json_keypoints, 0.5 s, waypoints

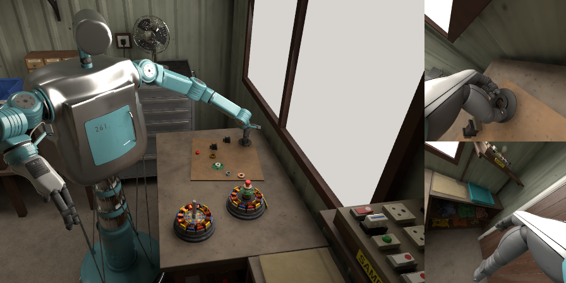R 451 -374 437, 0 0 -100, 100 0 0, 96, tips 15 -12 123, 21 106 124, 4 106 125. L 301 714 46, 0 0 -100, 45 -89 0, 34, tips 15 -23 124, 24 -71 126, 6 -71 125. Base. Camera 1038 -567 960, -51 67 -54, 79 62 2
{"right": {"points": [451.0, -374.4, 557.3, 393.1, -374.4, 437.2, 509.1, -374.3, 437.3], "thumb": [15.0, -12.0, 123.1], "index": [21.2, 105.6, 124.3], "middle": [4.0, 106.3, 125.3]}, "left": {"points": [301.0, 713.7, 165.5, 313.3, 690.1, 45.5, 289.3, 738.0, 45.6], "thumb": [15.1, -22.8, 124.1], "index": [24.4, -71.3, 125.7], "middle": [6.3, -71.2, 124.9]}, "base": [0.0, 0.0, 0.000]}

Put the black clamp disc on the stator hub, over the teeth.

{"right": {"points": [450.9, -374.6, 557.3, 393.0, -374.6, 437.2, 509.0, -374.5, 437.3]}, "left": {"points": [350.7, 522.7, 212.0, 347.6, 503.3, 92.1, 353.1, 541.7, 92.0], "thumb": [15.9, -29.4, 123.1], "index": [23.9, -67.4, 125.1], "middle": [6.4, -68.6, 124.8]}, "base": [-0.1, 0.1, 0.000]}
